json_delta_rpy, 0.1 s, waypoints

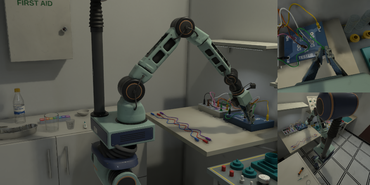R 676 -98 70, 55 0 -84, -1 -100 -1, 10. Base. Camera -482 -1178 555, 41 88 -23, 91 -42 0

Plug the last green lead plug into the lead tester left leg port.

{"arm": {"position": {"x": -1.4, "y": -0.4, "z": -2.1}, "rotation": {"roll": 0.0, "pitch": 0.4, "yaw": 0.0}, "grip": 0.04}, "base": {"forward": 0.2, "left": 0.0, "turn_left": 0.0}}
